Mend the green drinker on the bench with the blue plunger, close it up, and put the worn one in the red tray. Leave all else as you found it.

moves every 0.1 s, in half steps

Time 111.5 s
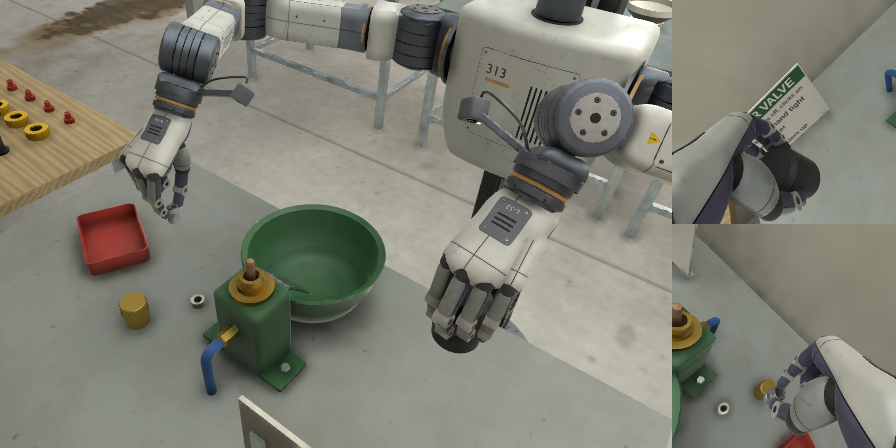C541 R444630408500600500454500411006t515532623i516561625m507545563r490542556l478542551e462592511 L540609345500600500572500569048t515487625i521425625m505424626r488432621l472430610e639577346

R465596528500506500500
R480602517501506502500
R492610507
R496608501500504500500
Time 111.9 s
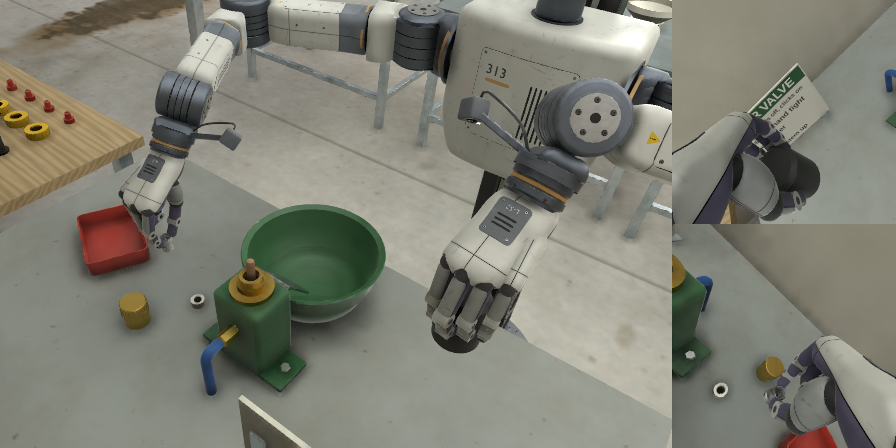C541 R439649412500600500451500413006t515532623i516561625m507545563r490542556l478542551e462597515 L540609345500600500572500569048t515487625i521425625m505424626r488432621l472430610e639577346

R500602500500506500500
R500588500
R500568500
R500546500500502500500
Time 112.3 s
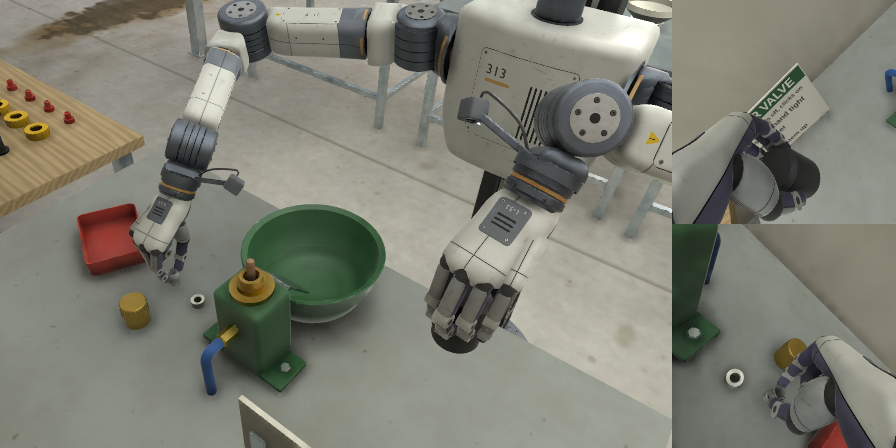C541 R439670412500600501449500414006t515532623i516561625m507545563r490542556l478542551e462603513 L540609345500600500572500569048t515487625i521425625m505424626r488432621l472430610e639577346

R502526499e499500496
R500514500t501509498i501491497r500501500
R500506500t500503499i500497499r500501500
R500504500t500499500i500501500r500499500
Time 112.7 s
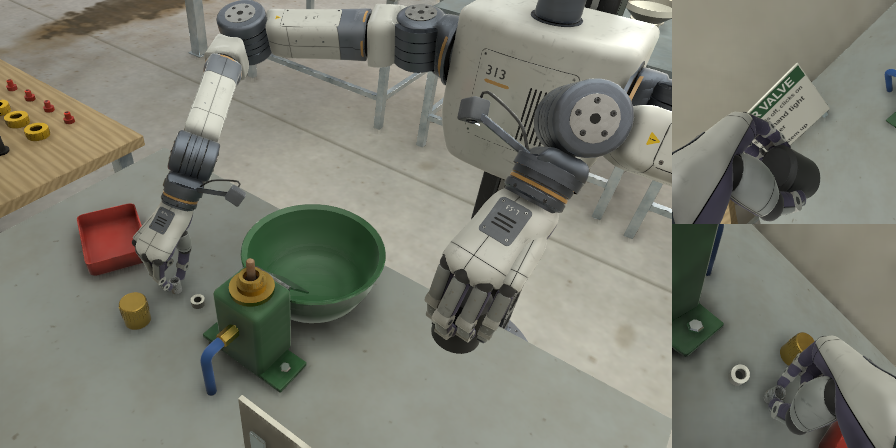C541 R439674412500600500448500414006t515531624i515561625m507545563r490543556l478542551e462603512 L540609345500600500572500569048t515487625i521425625m505424626r488432621l472430610e638577346

Rt500497500i500503500r500499500
Rt500495500i500506500m500500501
Rt500493500i499508500m500501504r500499502l500499501
Rt500495500m500499504r500499506l501498505
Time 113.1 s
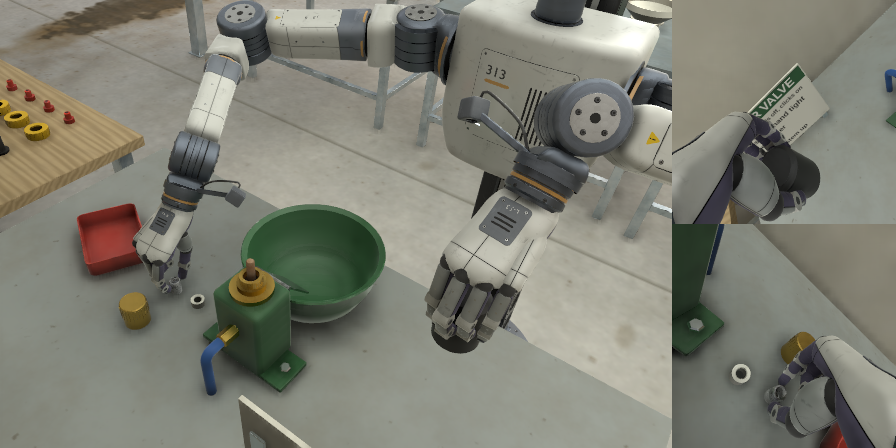C541 R439675412500600500448500414014t515526624i515567625m507545564r490541556l478542551e462603512 L540609345500600500572500569048t515487625i521425625m505424626r488432621l472430610e638577346

Ri500503500m500500506r500499505l500498504
R500492500m500499504l501498506
R500470500t500499501r500500502 Lt502474495m500511497r500500501
R500446500m500500502r500500502l501500504
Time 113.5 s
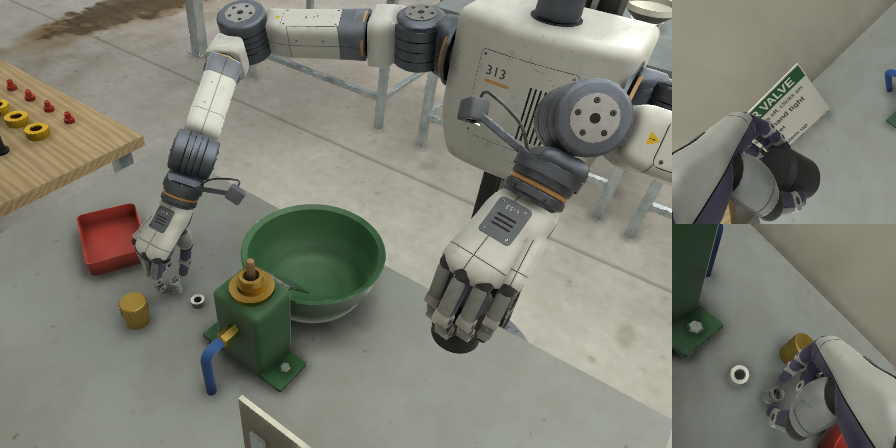C541 R439674412500600500448500414018t515524624i515570625m507544570r490540561l478539556e462603512 L540609345500600500572500569048t515487625i521425625m505424626r488432621l472430610e638577346

R500430500m500500502r500500502l501500502
R502420499t501501500i500501500m500500504r500500504 Li499514497r500499500
R500406500t501506499i500496500m500499503r500500502
R500398500500500500500t501501500i500499501r500500502
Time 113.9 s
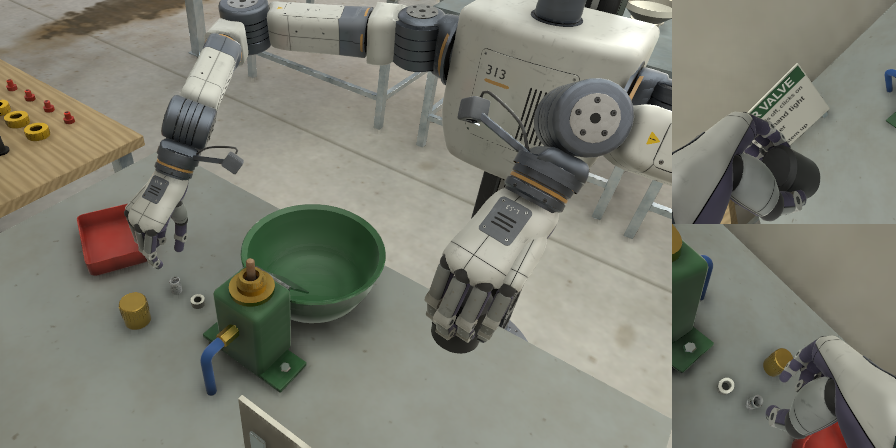C541 R439658412500600500448500415019t515523624i515570625m507544573r490540565l479539559e462599514 L540609345500600500572500569048t515487625i521425625m504424626r488431622l472430610e638577346

R503394497t500506499i500496499r501500500e499472503 Lr500502499
R510398492t500499500i500499500r500500501e499468492
R524404482t500506499i500494499m500500499r500500499
R540414468500498500500t500499500i500501500m499500500r499500500
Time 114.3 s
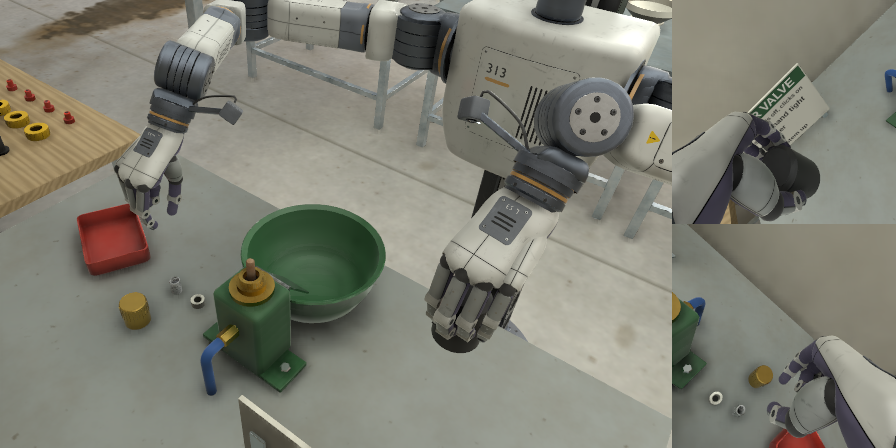C541 R441634410500600500448500415012t515527624i515567625m507543574r490540566l479539559e462593513 L540609345500600500572500569048t516487625i521425625m504424626r488432622l472430610e639577346

R557430454500492500500t500506499i500495499m500500499r500500499l500500499
R569448446500488500500t500498501i500502501m500501501r500500501l500500501
R575470440500488500500
R580482436500488500500l500500501e495482439
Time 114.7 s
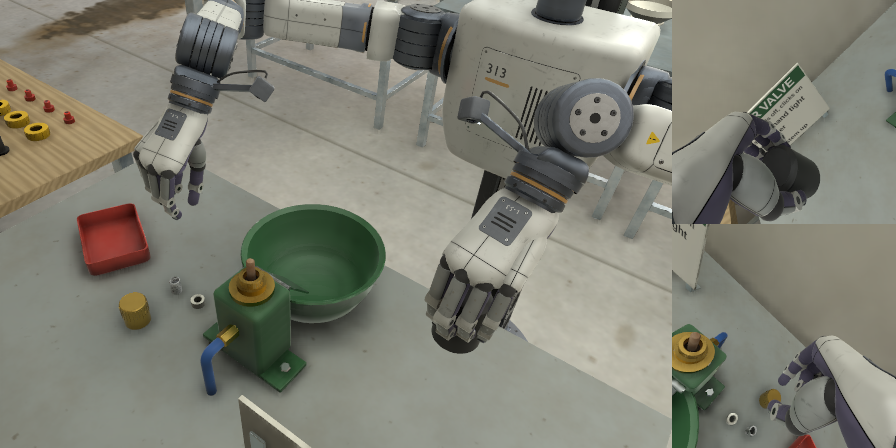C541 R453623401500600500453500412010t515530624i515565625m507543573r490540566l479539559e461589503 L540609345500600500572500569048t516487625i521425625m504424626r488432622l472430610e639577346

R580488436500490500500e498478435
R581490438500490500500
R576496442500490500500
R562508450499490498500 Lt500474495
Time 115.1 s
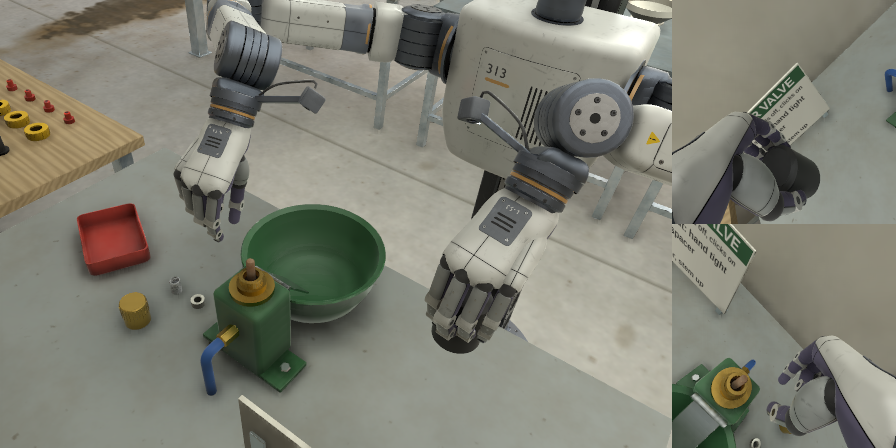C541 R472621387499600500461500408013t515527625i516567626m507544574r490540566l479539560e461586489 L540609345500600500572500569048t516487625i521425625m504424626r488432622l472430610e638577346

R542532467
R524548482t500503499i500497499
R510550492t500507498i500493498m500500499r500500499l500500499
R502538499500500500500t500505500i500495500m499500500r499500500
